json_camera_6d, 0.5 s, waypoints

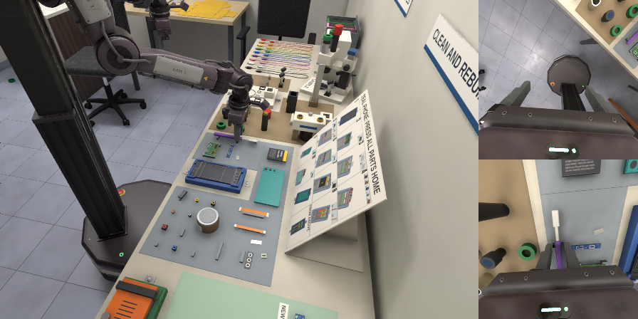R -3 -89 1015, -2 73 68, -24 66 -72, 25. L -274 -409 1051, -2 74 67, 31 65 -70, 110. Base. Camera 652, 2 -74 -68
{"right": {"position": [-0.003, -0.089, 1.015], "rotation": [0.971, 0.177, -0.163, -0.239, 0.656, -0.716], "gripper": 0.025}, "left": {"position": [-0.274, -0.409, 1.051], "rotation": [0.952, -0.189, 0.241, 0.305, 0.648, -0.697], "gripper": 0.110}, "base": [0.000, 0.000, 0.000]}

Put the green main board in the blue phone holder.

{"right": {"position": [-0.034, -0.089, 0.990], "rotation": [0.958, -0.179, 0.224, 0.286, 0.655, -0.699], "gripper": 0.047}, "left": {"position": [-0.274, -0.409, 1.051], "rotation": [0.952, -0.190, 0.240, 0.305, 0.648, -0.697], "gripper": 0.110}, "base": [0.000, 0.000, 0.000]}
